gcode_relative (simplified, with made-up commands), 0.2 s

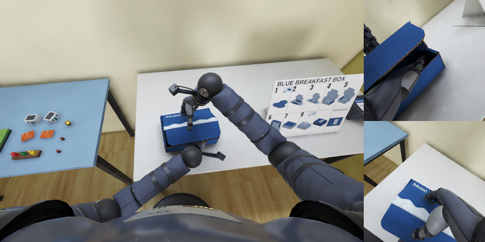R 456 -18 185, -41 13 -90, 90 22 -38, 85, tips 15 -3 124, 21 97 126, 4 97 125, -13 97 122, -28 97 106. L 394 -80 22, 1 -11 -99, -99 10 -2, 30, tips 55 -104 74, 27 -144 97, 5 -154 101, -18 -145 97, -40 -123 85. Base. Head 0 58. Camera 119 0 725, 53 0 -85, 0 -100 0

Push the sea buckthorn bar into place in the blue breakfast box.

T1 G91 G1 X0.0 Y0.0 Z0.0 A0.0 B0.0 C0.0 S85.0
T2 G91 G1 X-0.2 Y1.1 Z-0.1 A0.0 B0.0 C0.0 S29.2
T2 M100 (middle) -1.0 0.0 -0.1
